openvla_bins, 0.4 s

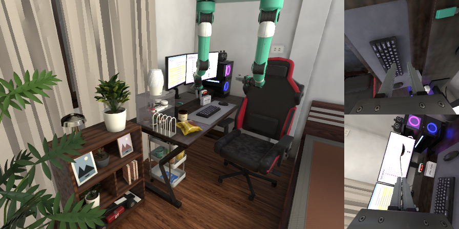R 574 -318 1665, -44 -31 84, 17 89 42, 2. L 250 -161 1774, 14 73 67, -75 -36 55, 30. Base. Camera 1368, 1 -93 -37

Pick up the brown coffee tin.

144 98 99 128 120 143 1 79 156 105 112 144 175 96 128 128 128
